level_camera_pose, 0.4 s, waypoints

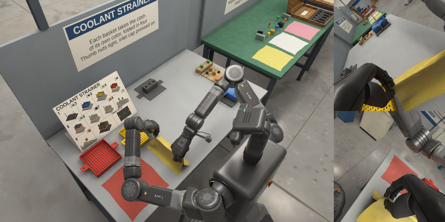R 75 1098 639, 0 100 0, -68 0 -73, 0, tips 16 43 122, 23 58 125, 6 57 124, -10 43 56, -22 42 51. L -75 1101 781, 1 100 0, -69 1 -73, 0, tips 16 -42 122, 23 -56 124, 6 -55 123, -10 -43 56, -22 -41 51. Base. Camera 1188, 0 75 66, 100 0 0
R519775410500600500432500427000t500500500i500500500m500500500r500500500l500500500 L481775445501600500431501427000t500500500i500500500m500500500r500500500l500500500 B500500500

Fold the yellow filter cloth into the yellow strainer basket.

R515769406498600498432498427000t501510496i499494498m499495497l501499501 L477770441502600502431503427000t501490496i499506498m500504498l501501500
